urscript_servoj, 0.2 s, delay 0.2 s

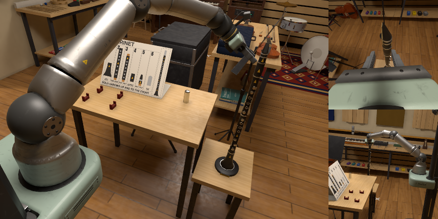R joints 10 53 -26 58 -33 44 75, 704 -419 1139, 18 -78 -60, -97 -23 0, 47. Torso joints 589. Base. Camera -229 -403 1467, 77 28 -58, 38 -92 6
servoj([0.1662, 0.9168, -0.4464, 1.0161, -0.5679, 0.7709, 1.3128])
rq_move(147)
set_torso([0.589])
set_base([0.000, 0.000, 0.0000])

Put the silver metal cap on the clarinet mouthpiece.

servoj([0.0643, 0.8945, -0.4805, 1.3433, -0.7050, 0.2535, 1.3205])
rq_move(135)
set_base([0.000, 0.000, -0.0001])
